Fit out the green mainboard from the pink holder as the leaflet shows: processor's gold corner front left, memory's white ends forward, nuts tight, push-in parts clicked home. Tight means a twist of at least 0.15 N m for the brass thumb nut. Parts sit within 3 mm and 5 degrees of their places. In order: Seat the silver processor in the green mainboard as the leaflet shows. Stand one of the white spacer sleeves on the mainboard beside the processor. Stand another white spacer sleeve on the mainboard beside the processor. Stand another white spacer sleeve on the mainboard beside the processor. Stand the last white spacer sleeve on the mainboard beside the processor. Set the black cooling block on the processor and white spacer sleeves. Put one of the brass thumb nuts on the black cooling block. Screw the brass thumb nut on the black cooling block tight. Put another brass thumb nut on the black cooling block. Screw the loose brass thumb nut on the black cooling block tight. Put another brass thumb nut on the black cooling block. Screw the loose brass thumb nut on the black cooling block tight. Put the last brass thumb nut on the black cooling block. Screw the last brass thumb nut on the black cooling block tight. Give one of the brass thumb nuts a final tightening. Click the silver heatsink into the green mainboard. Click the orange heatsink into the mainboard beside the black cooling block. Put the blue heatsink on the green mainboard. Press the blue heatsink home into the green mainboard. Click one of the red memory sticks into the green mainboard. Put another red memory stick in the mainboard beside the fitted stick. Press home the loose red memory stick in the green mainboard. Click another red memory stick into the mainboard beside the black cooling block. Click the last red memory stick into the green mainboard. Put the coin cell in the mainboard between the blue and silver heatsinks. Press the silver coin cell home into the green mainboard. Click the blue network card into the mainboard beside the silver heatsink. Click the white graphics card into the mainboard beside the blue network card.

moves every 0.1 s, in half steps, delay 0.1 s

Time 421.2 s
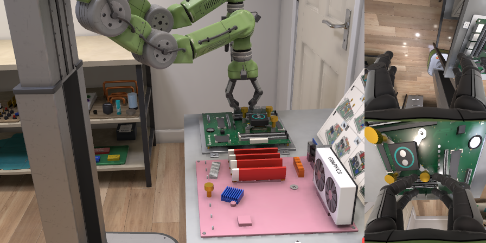C524 R544632570505600500400505495029t518478647i518523647m482522646r482477646e478572524 L544607632500600500506500400126t518574647i518426647m482426647r482574647e475570607

R484498488497380500500
R484498485496380501500
R488498484496380501500
R492500483497380500500
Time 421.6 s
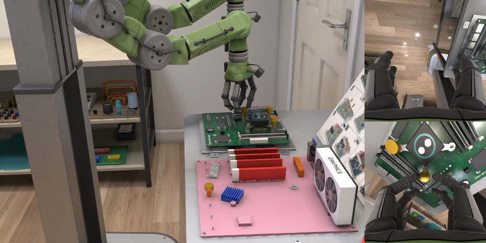C524 R540632568504600501438503421029t518478647i518523647m482522646r482477646e475572522 L544607632500600500506500400126t518574647i518426647m482426647r482574647e475570607

R495500480497380500500
R500498479497380500500
R504498480496380501500
R508502482496380501500
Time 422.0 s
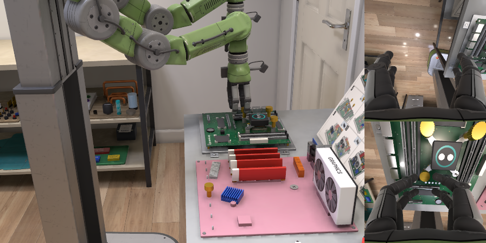C524 R540632564502600502519501402029t518478647i518523647m482522646r482477646e474571520 L544607632500600500506500400126t518574647i518426647m482426647r482574647e475570607

R511502485499380501500
R510502488499386501500
R506500492497426500500
hold
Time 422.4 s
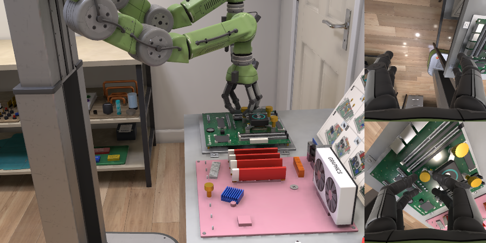C524 R542633561500600501586500449029t518478647i518523647m482522646r482477646e476568520 L544607632500600500506500400126t518574647i518426647m482426647r482574647e475570607

R499498499
hold
Rt500503500i500497500m500498500r500502500
Rt500505500i500494500m500496500r500504500
Rt500505500m500496500r500504500
